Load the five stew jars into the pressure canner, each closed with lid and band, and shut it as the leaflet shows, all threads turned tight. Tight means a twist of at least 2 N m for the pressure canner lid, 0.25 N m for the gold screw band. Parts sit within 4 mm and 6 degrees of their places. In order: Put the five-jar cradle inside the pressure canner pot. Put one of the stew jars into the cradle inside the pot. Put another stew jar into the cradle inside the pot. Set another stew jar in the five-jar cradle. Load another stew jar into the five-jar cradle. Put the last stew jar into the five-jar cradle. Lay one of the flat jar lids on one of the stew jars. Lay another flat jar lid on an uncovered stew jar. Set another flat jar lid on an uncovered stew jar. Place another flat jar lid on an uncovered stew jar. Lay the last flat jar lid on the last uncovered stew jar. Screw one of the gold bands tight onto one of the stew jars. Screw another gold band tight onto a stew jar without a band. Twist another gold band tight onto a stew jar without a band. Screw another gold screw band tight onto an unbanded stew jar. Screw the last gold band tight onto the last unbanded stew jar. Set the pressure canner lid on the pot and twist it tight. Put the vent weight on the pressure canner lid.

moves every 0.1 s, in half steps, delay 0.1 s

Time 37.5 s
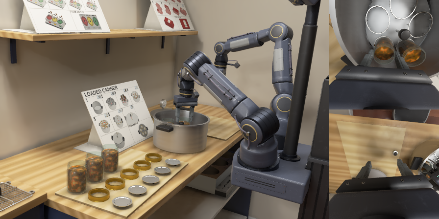C515 R578599735500600500467500406076e637515689 L533630691500600500407500462061e537549616

hold
hold
L501488496
L501472496
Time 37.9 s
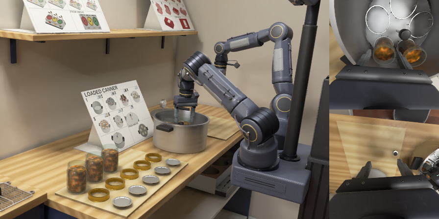C515 R578599735500600500467500406076e637515689 L533629691500600500407500462074e537549616

L499446496502498501500
L495420490502496501500
L482414471500488500500
L464434444500478500500
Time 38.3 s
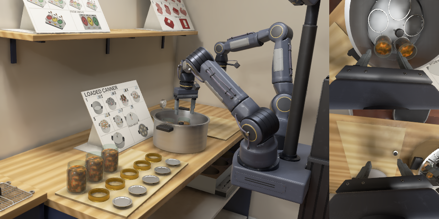C515 R579599735500600500467500406076e637515689 L532616689500600500409500458074e539543611

L446460419500468500500e485470430
L437484408500464500500
L436498406498462499500
L434502405498462499500
